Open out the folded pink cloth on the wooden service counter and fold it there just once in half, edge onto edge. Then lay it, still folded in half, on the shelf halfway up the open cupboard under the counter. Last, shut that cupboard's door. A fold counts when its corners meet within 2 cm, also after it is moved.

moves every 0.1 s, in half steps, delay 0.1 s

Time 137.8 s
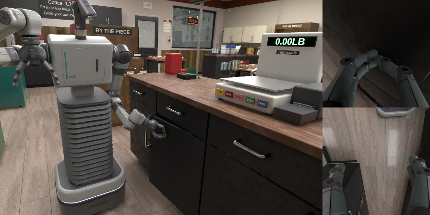C517 R376540459500600500587500550126t500425646i512574647m488574647e292521467 L512645568577560520558420515000t500504644i512495646m488496646e413595632

L526508532502490495500e507504492
L526504528500492496500
L523502521
L518500516500498500500
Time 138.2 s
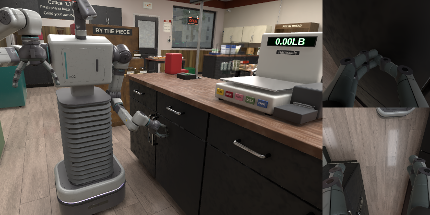C517 R376540459500600500587500550126t500425646i512574647m488574647e292521467 L518646574578558525555418518000t500504644i512495646m488496646e414596632

L517498514
L519498513t500495498i500505498m500505498
L517500514t500495498m500506497
Lt500499500i500504499m500504498
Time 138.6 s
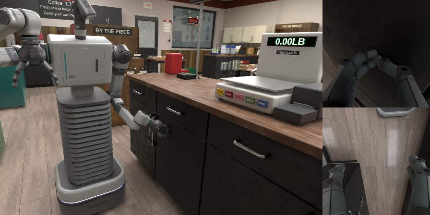C517 R376540459500600500587499550126t500425646i512574647m488574647e292521467 L519646575577558525555419518000t500501642i512493646m488496646e415596632

R504496505
L514500511
L513500509t500500501m500504499
L504498498502502499500t500509503i500496501m500496500
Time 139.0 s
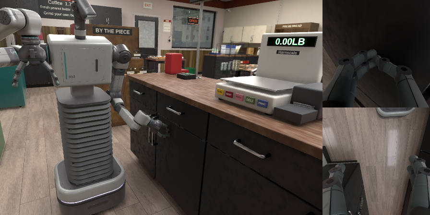C517 R376540459500600500587500550126t500425646i512574647m488574647e292521467 L519646575577558525555419519000t500500642i512493646m488495646e415596632

L493492484500506500500t500526504i500481502m500479501
L476486462499510503500t500531504i500471501m500470501
R499496503 L460478446499512503500t500535502i500474500m500472500
L452474434498512505500t500528499
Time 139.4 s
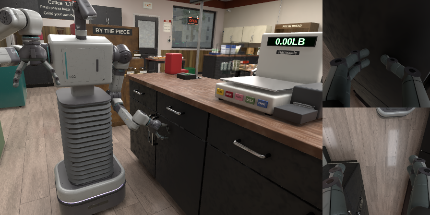C517 R377540459500600500587500550126t500425646i512574647m488574647e292521467 L515644568578559521557420516042t500529646i512469647m488470648e413596631

R501498502 L453470429497514508500t500512499
L456466428498518510500t500502500e513508490
L459466429499520512500e523510492
R502496504 L461466430499520512500t500498500
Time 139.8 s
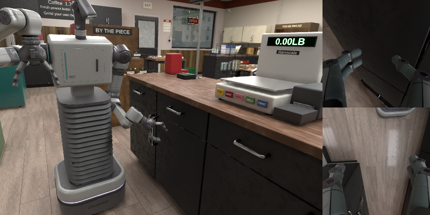C517 R376540459500600500587500550126t500425646i512574647m488574647e292521467 L505638553575565512564424509061t500540646i512462647m488462647e414597628

L463466433499518512500
L470474448497514508500
L479482463498510505500
L491490484
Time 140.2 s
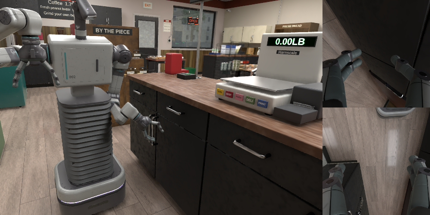C517 R376540459500600500587500550126t500425646i512574647m488574647e292521467 L499633541572569503569428503060t500539645i512462647m488462647e414598623

hold
L501498502
hold
hold
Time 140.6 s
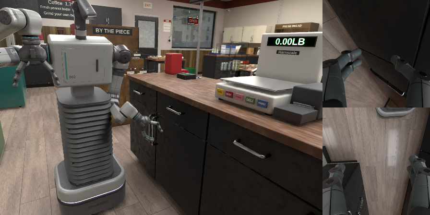C517 R376540459500600500587500550126t500425646i512574647m488574647e292521467 L498632540572569503569428503060t500539645i512462647m488462647e414598623

L501498502
hold
hold
hold
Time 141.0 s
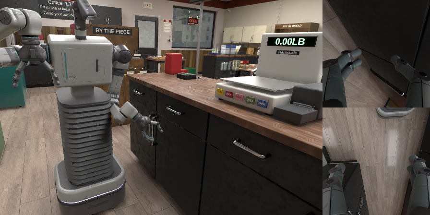C517 R376540459500600500587500550126t500425646i512574647m488574647e292521467 L498632540572569503569428503060t500539645i512462647m488462647e414598623

hold
hold
hold
hold
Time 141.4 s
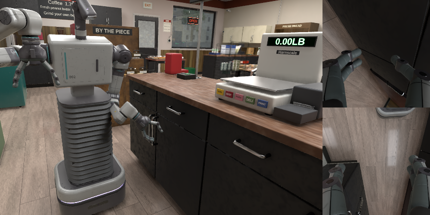C517 R376540459500600500587500550126t500425646i512574647m488574647e292521467 L498632540572569503569428503060t500539645i512462647m488462647e414598623

done
